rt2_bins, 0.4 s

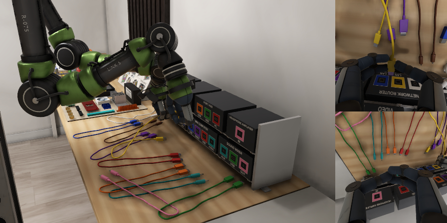R 416 -359 972, 20 24 -95, -5 97 24, 0, tips 0 -7 129, 12 3 130, -12 3 130. L 498 -38 849, 8 -7 -99, 3 100 -6, 9, tips 0 14 127, 12 -12 130, -12 -12 130. Base. Camera 48 -1055 1305, 40 85 -36, 91 -43 0

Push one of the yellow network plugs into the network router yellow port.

0 128 128 128 128 128 128 255 128 128 128 128 128 128 128 128 128 146 137 118 128 127 128 255 128 130 130 128 127 129 128 126 129 128 128 128
